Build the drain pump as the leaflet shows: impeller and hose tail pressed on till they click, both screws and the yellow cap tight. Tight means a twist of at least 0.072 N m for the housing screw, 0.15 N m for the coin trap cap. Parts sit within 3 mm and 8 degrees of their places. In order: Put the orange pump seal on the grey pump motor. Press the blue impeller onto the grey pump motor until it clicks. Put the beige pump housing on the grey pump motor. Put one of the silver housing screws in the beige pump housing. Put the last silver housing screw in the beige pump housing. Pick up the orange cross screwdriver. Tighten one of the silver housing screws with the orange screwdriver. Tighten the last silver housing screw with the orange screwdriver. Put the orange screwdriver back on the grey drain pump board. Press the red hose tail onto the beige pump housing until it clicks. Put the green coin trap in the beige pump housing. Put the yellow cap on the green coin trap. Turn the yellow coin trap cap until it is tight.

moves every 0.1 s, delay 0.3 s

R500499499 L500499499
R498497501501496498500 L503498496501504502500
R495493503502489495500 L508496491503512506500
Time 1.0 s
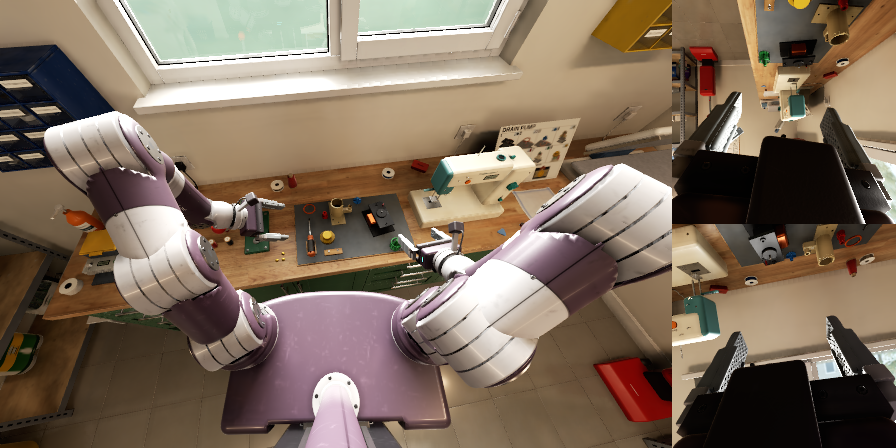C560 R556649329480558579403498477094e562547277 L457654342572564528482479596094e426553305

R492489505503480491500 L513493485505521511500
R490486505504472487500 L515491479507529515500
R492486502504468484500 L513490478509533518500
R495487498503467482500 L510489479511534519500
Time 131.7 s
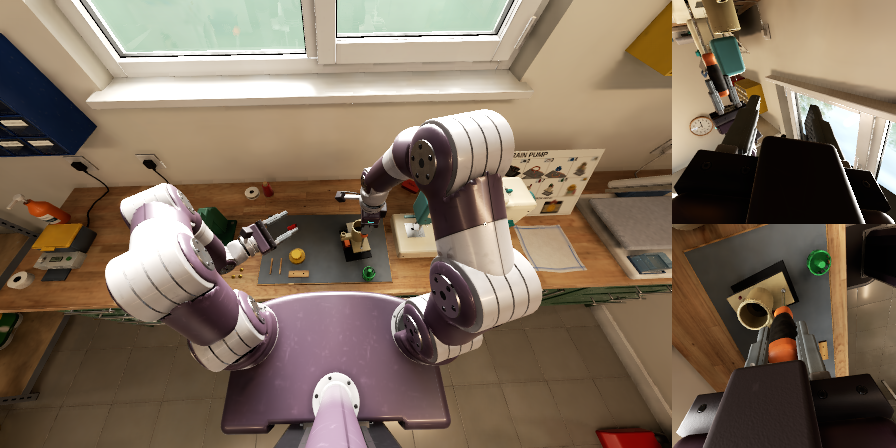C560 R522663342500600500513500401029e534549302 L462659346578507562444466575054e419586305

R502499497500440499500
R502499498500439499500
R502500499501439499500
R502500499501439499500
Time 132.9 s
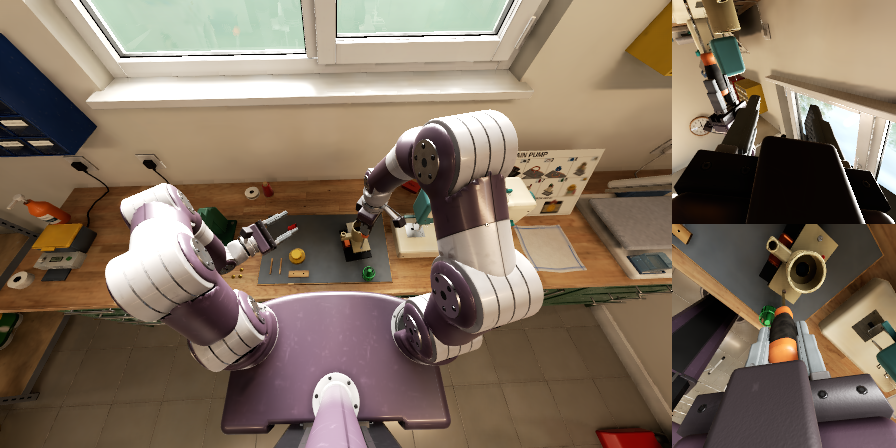C560 R524663341499600499535501594029e535549302 L462659346578507562444466575054e419586305

R500499501501438499500
R500499500501438499500
R499499500501439499500
R499500500500443499500
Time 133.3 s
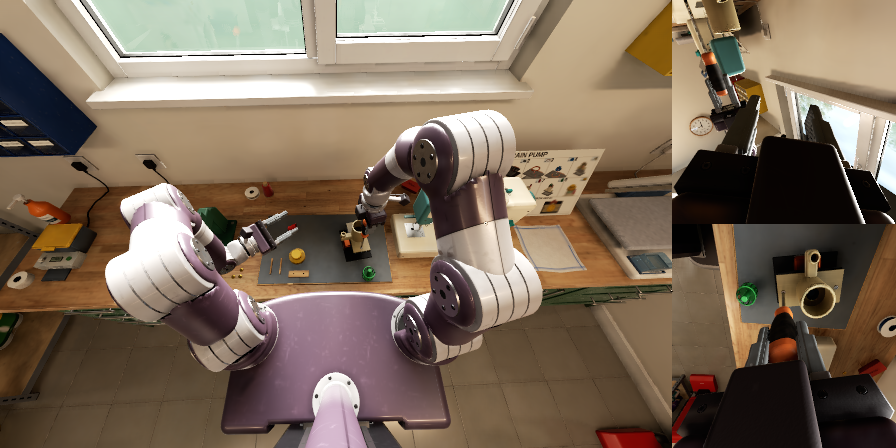C560 R524663342500600500449500586029e534549302 L462659346578507562444466575054e419586305

R500503500500463499500
R500506499500487500500
R501504499501512500500
R501502498500530501500
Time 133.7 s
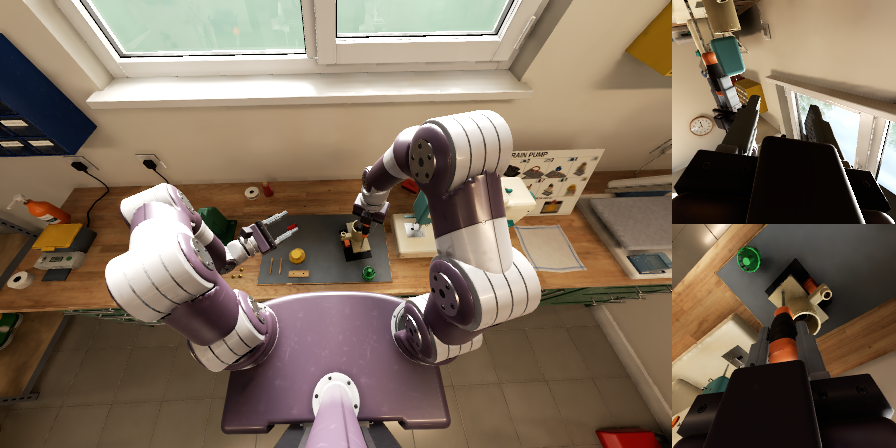C560 R523664343501600499404501528029e534550303 L462659346578507562444466575054e419586305

R502502498500545501500
R502502498500556501500
R502502497500562501500
R502502497500562501500
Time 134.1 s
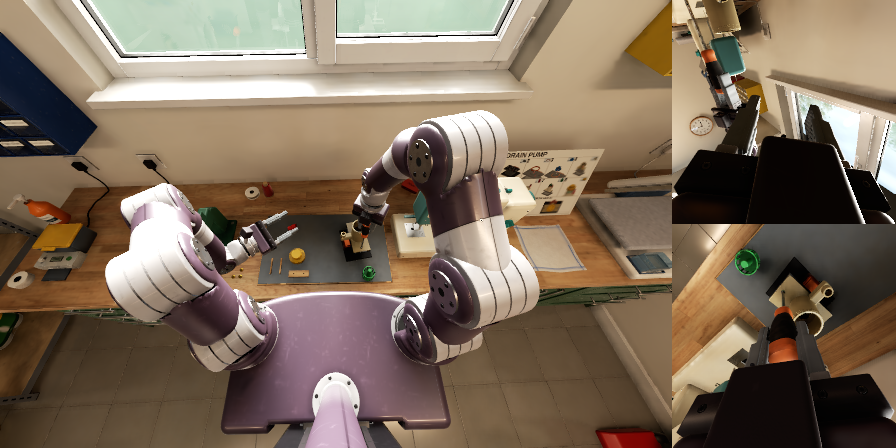C560 R523665343501600500420501560029e534550304 L462659346578507562444466575054e419587306

R501502497500562502500
R501502497499562502500
R500502497499562502500
R500502497499562502500
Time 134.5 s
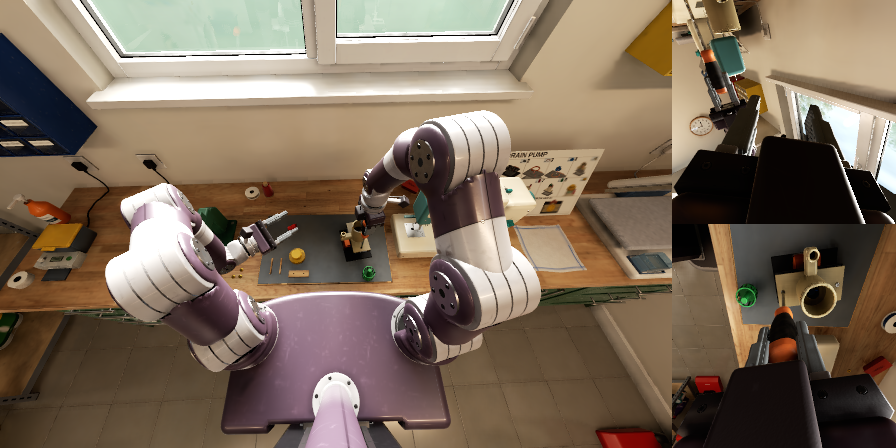C560 R524665342500600500495500600029e534550303 L462659346578507562444466575054e419586306

R499502497499562502500
R499502497499563502500
R499502498499563502500
R499502498500562502500
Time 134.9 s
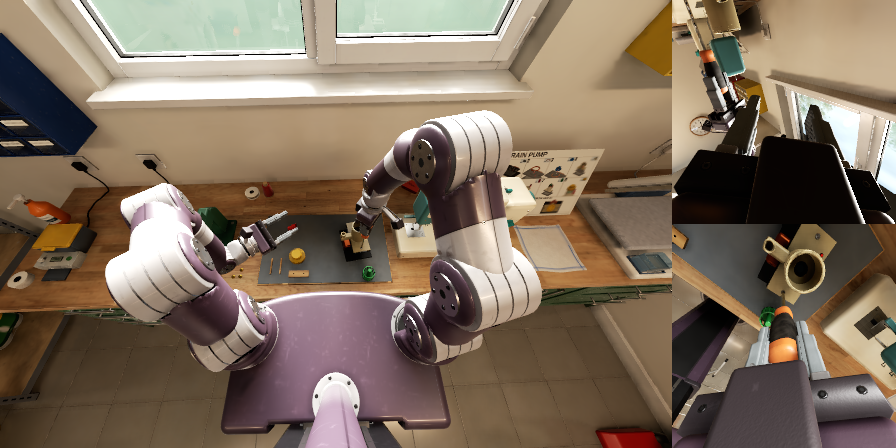C560 R524665341500600500574500567029e534550303 L462659346578507562444466575054e419586306

R499502498500562502500
R499502499500563502500
R499502500499563502500
R499502500500563502500
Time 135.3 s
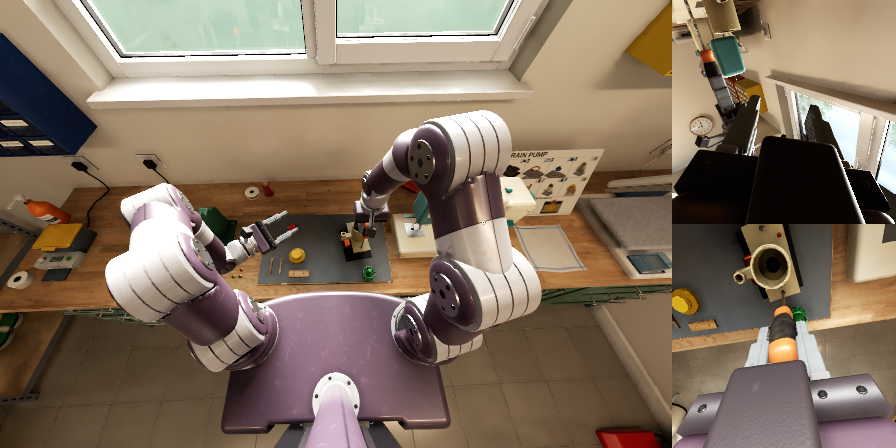C560 R523665341501600501599499485029e534550303 L462659346578507562444466575054e419586306

R499502500500563502500
R500502500500562502500
R500502500500562502500
R501502500500558502500
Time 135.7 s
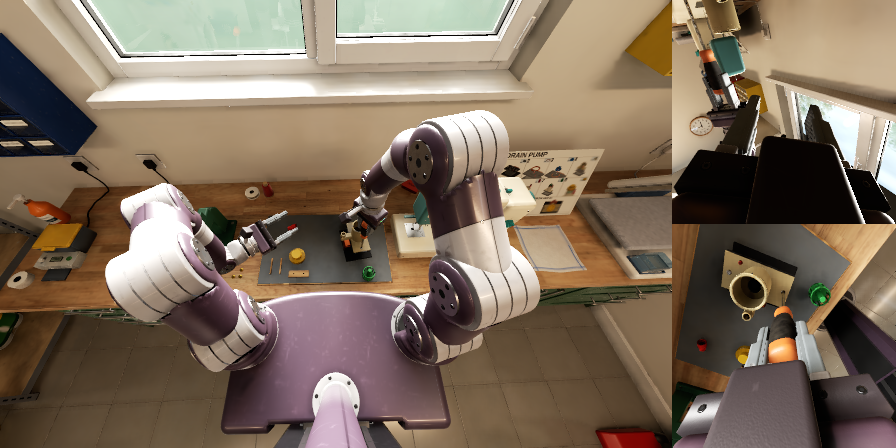C560 R523665341501600500549500413029e533550303 L462659346578507562444466575054e419586306

R501502500500537501500
R501502499500516501500
hold
hold
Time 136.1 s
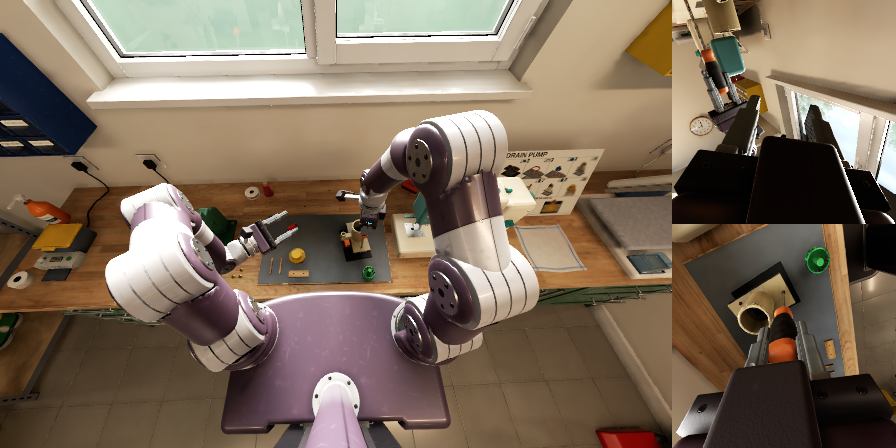C560 R523665342501600500478500403029e533550304 L462659346578507562444466575054e419586306

R500498499500498500500
R500494499500493500500
R500493499500484500500
R501496497500474500500
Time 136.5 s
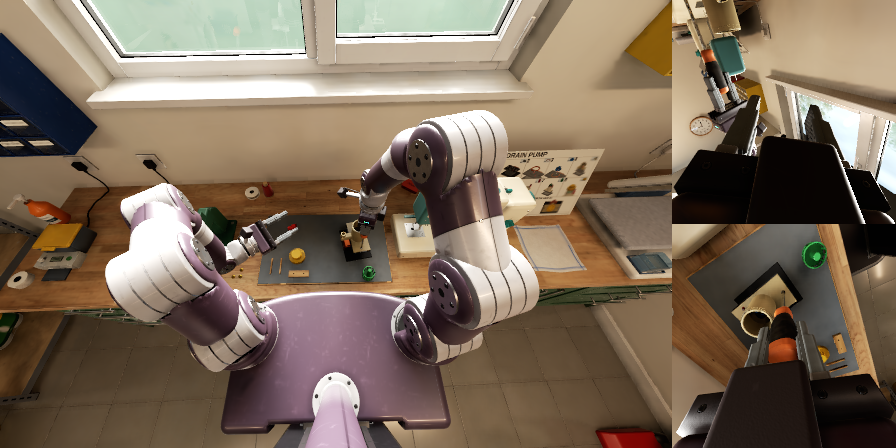C560 R523665342501600500476500403029e533550303 L462659346578507562444466575054e419586305

R501498497501459500500
R501499497501447500500
R501500497500441499500
R502500498500439499500
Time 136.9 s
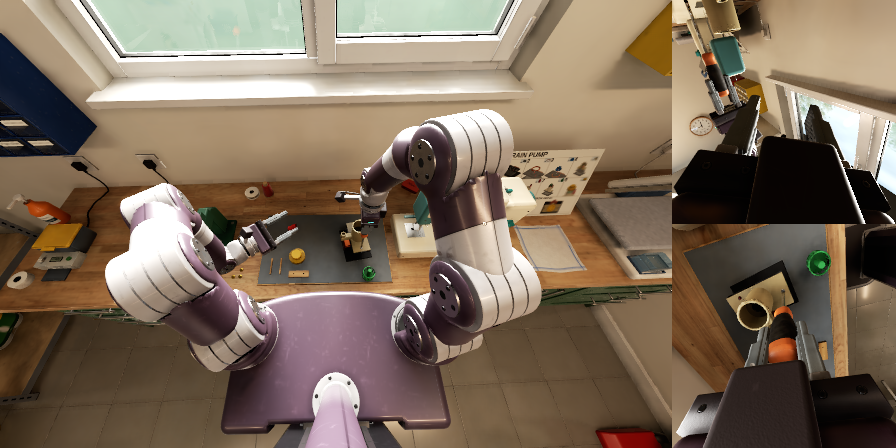C560 R522663341500600501514501401029e534549302 L462659346578507562444466575054e419586305

R502499498500439499500
R502499498501439499500
R502499498501439499500
R503499498500438499500
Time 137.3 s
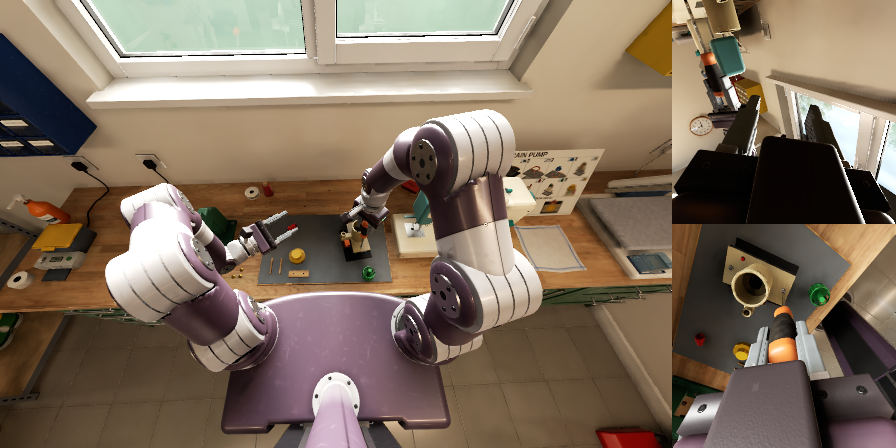C560 R523663341499600500585500447029e534549302 L462659346578507562444466575054e419586305

R503499499500439499500
R502500500501438499500
R502500500501439499500
R502499500501438499500
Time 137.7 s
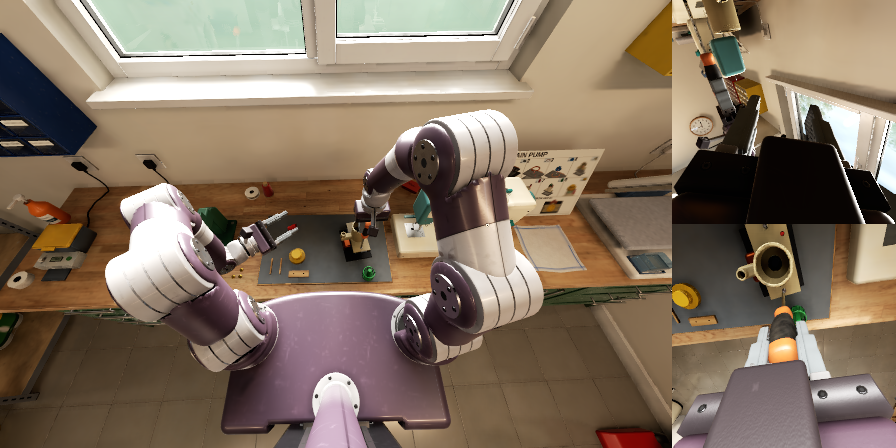C560 R523663341499600499595501532029e535549302 L462659346578507562444466575054e419586305

R501499500501438499500
R501499501501439499500
R501499501501439498500
R501499501501439499500
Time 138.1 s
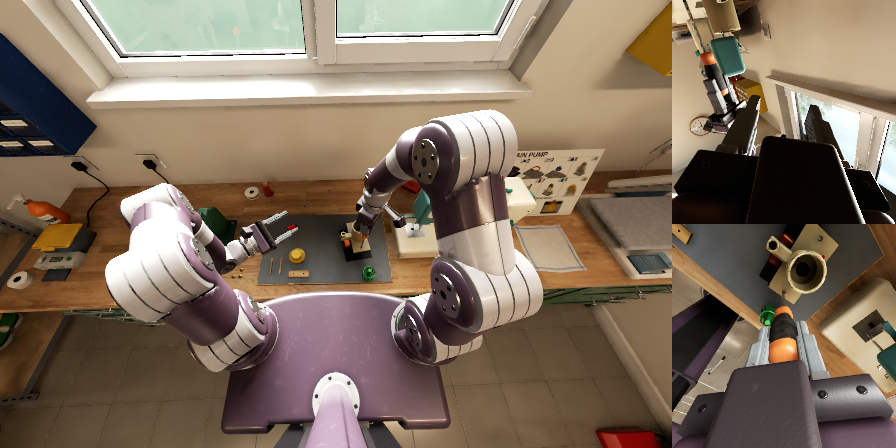C560 R524663341499600500534501594029e535549302 L462659346578507562444466575054e419586305

R500499501500439499500
R499499500500439499500
R499500500501439499500
R499500500501443500500
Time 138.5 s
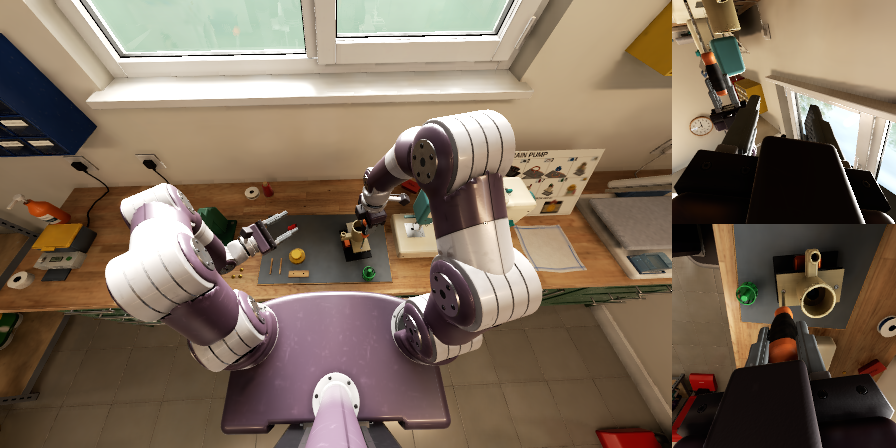C560 R524663342500600499449501586029e534549303 L462659346578507562444466575054e419586305

R500503499501463500500
R500505499500489500500
R501504499500512500500
R501502499500529501500
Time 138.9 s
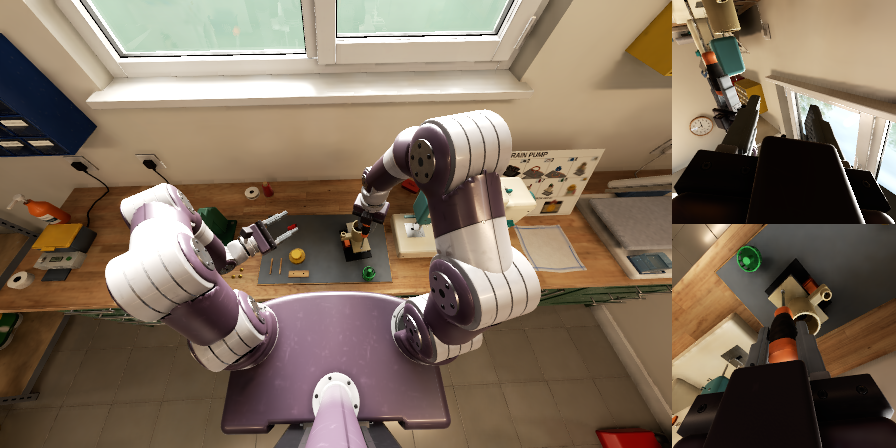C560 R523664343500600500404500528029e534550303 L462659346578507562444466575054e419586305

R502502498500545501500
R502502498500556501500
R502502497500561501500
R502502497500562501500
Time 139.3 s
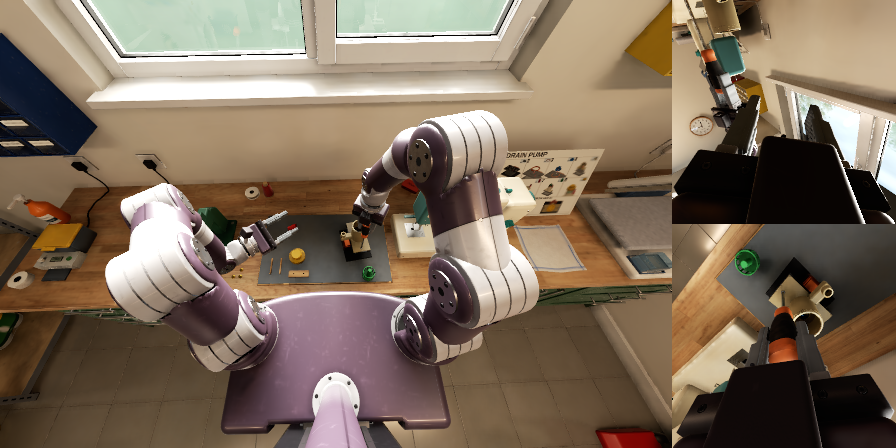C560 R523665343501600500420501560028e534550304 L462659346578507562444466575054e419586306

R501502497499562501500
R501502497499562502500
R501502497499562502500
R500502497499563502500
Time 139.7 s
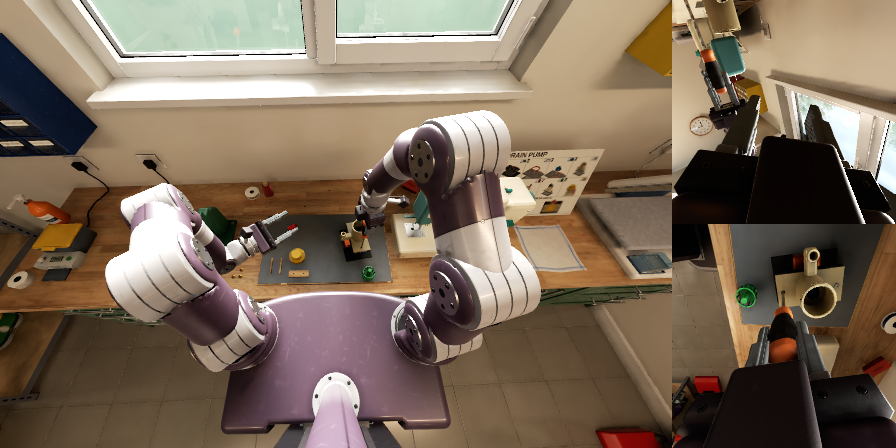C560 R524665342500600500495500600028e534550304 L462659346578507562444466575054e419586306

R499502497499563502500
R499502497499562502500
R499502498499563502500
R499502498499563502500
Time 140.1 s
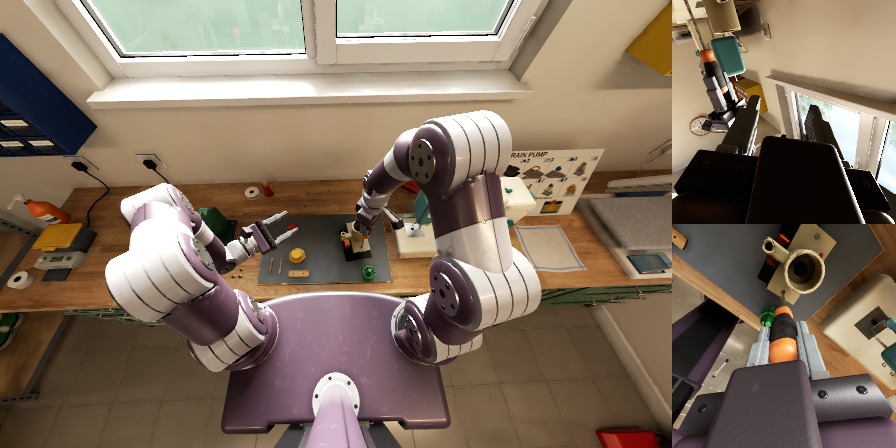C560 R524665341500600500574500567028e534550303 L462659346578507562444466575054e419586306

R498502498500562502500
R498502499500562502500
R499502499500562502500
R499502500500562503500
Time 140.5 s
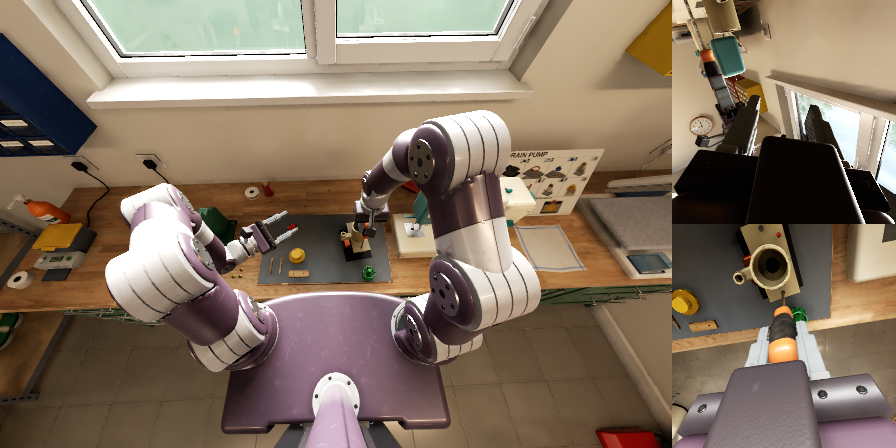C560 R523665341501600500599499484028e534550303 L462659346578507562444466575054e419586306

R500502500500562503500
R500502501500563502500
R500502501500562502500
R500502500500559502500
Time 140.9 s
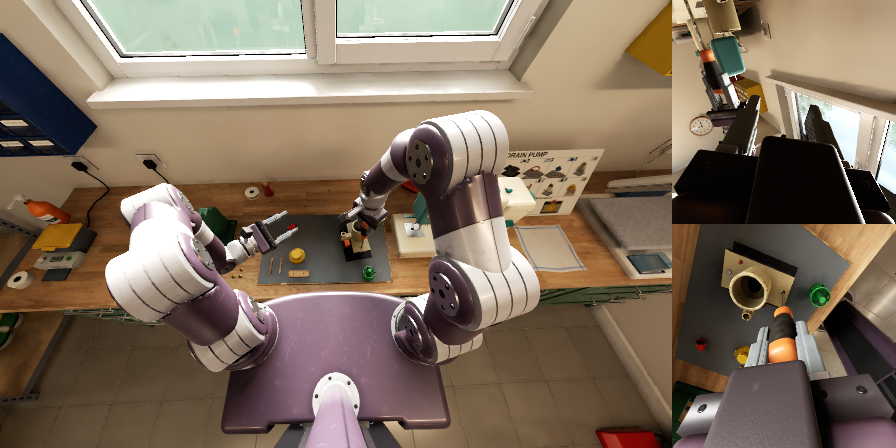C560 R523665341501600500550500413028e533550303 L462659346578507562444466575054e419586306

R501502500500538501500
R501502499500515501500
hold
hold
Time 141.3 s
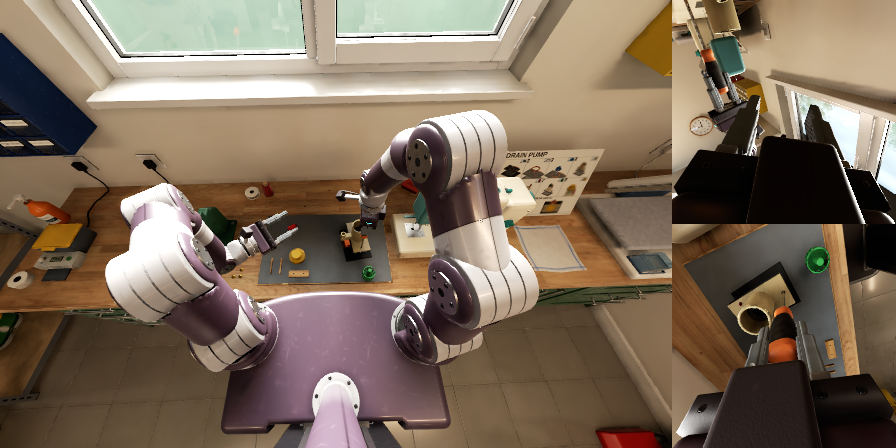C560 R523665342501600500477500403028e533550304 L462659346578507562444466575054e419586306

R500498499500498500500
R500494499500493500500
R500493499500484500500
R501496498501475500500
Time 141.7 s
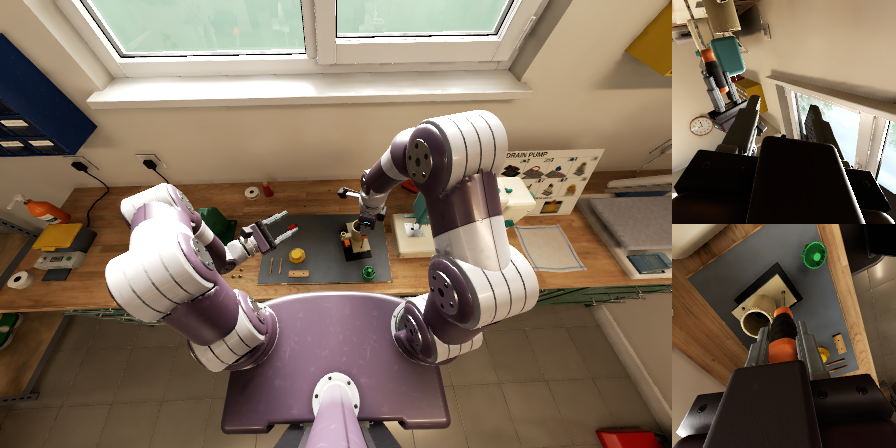C560 R523665342501600500476500403028e533550303 L462659346578507562444466575054e419586305

R501498497501459500500
R501499497500446499500
R501500497500440499500
R502500498500439499500
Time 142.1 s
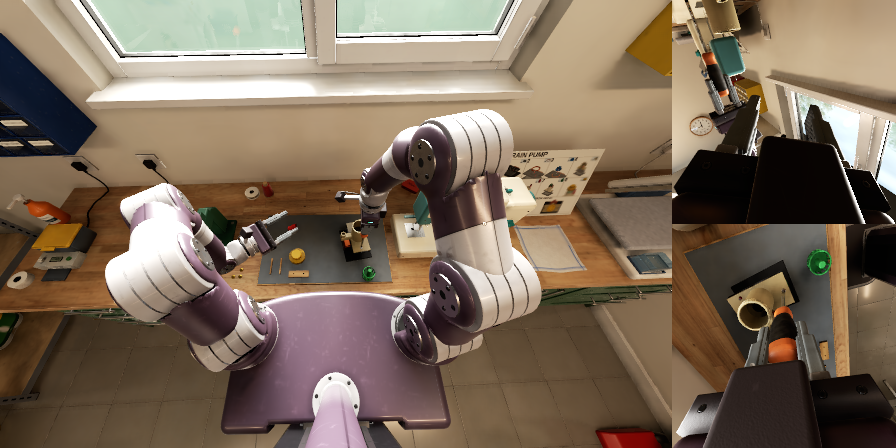C560 R522663341500600501513501401028e534549302 L462659346578507562444466575054e419586305

R502499498500439499500
R502499498500439499500
R502499498500439499500
R503500498501439499500
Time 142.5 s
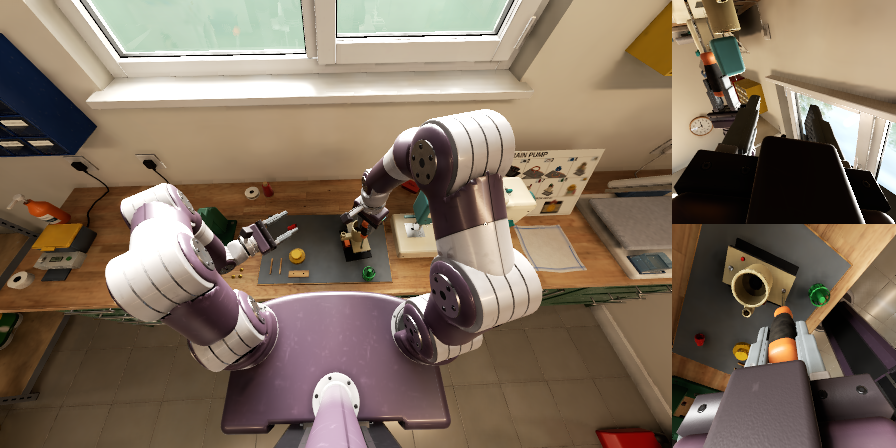C560 R523663341500600500585500447028e534549302 L462659346578507562444466575054e419586305

R502500499501439499500
R502499500500439499500
R502499500500438499500
R502499500501438499500
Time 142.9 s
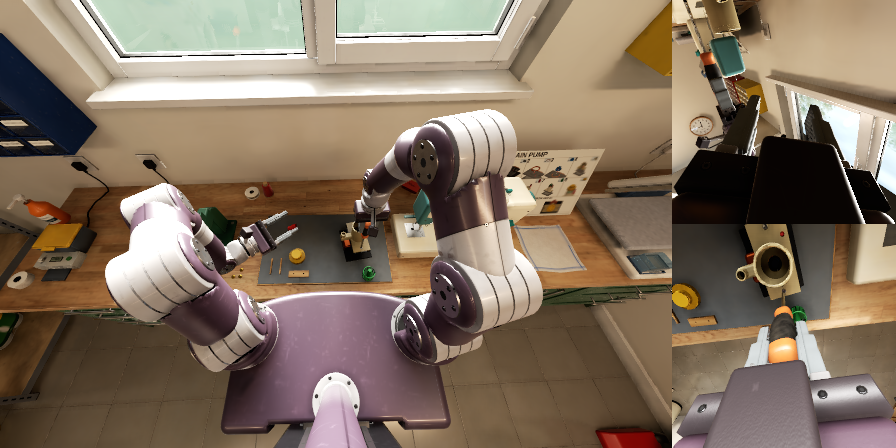C560 R523664341499600500595501532028e534549302 L462659346578507562444466575054e419586305

R502499500501438499500
R501499500501439499500
R501500501501439499500
R500500501501438499500
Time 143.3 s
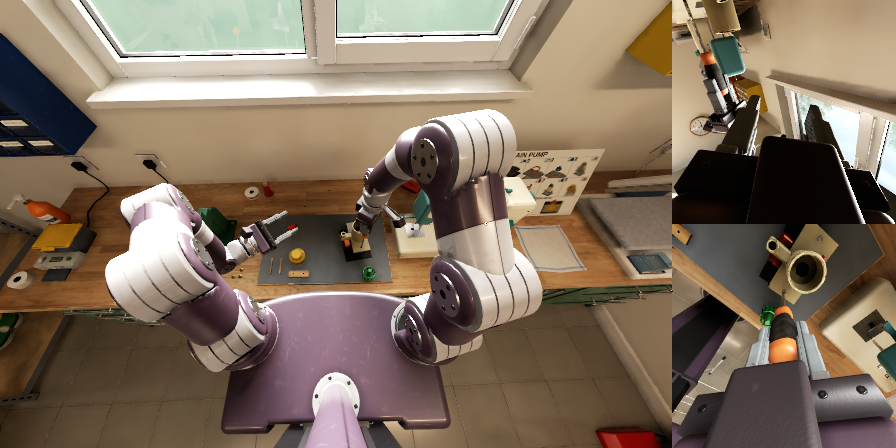C560 R524663341500600499534501594028e535549302 L462659346578507562444466575054e419586305

R500499501500438499500
R500499501501439499500
R499499500501439499500
R499500499501443499500
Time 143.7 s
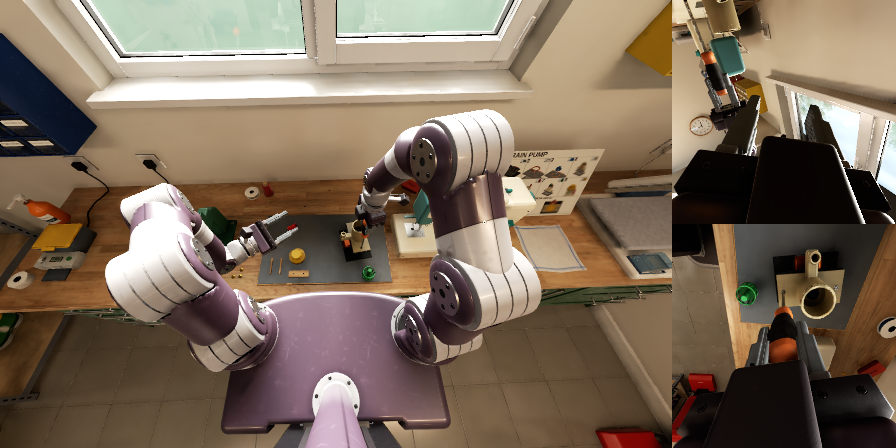C560 R524664342500600499449501586028e534549303 L462659346578507562444466575054e419586305

R500503499500463500500
R500505499500488500500
R501504499500512500500
R501502499500530501500
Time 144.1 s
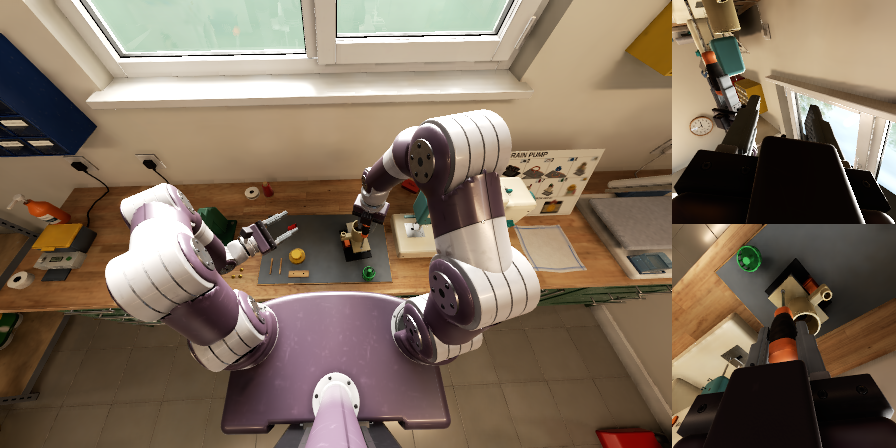C560 R523664342500600500404501528028e534550304 L462659346578507562444466575054e419586305

R502502498500546501500
R502502498500556501500
R502502497500561501500
R502502497500562501500
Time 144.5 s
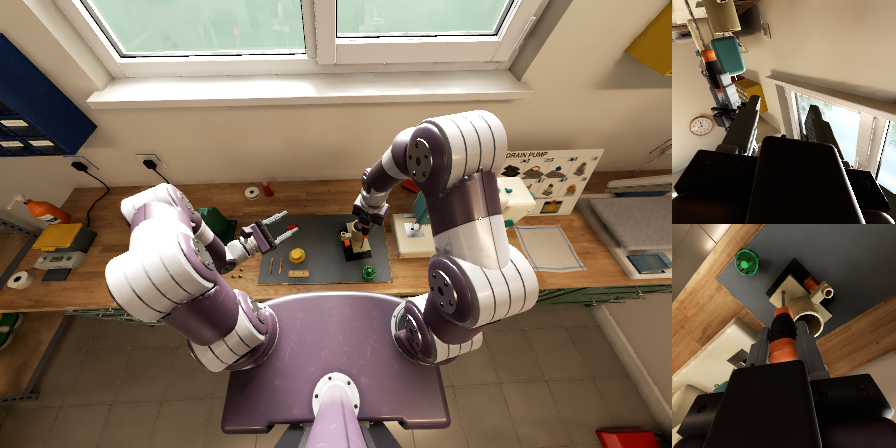C560 R523665343501600500420501560028e534550304 L462659346578507562444466575054e419587306

R501502497500563501500
R501502497499563502500
R501502497499562502500
R500502497499563502500
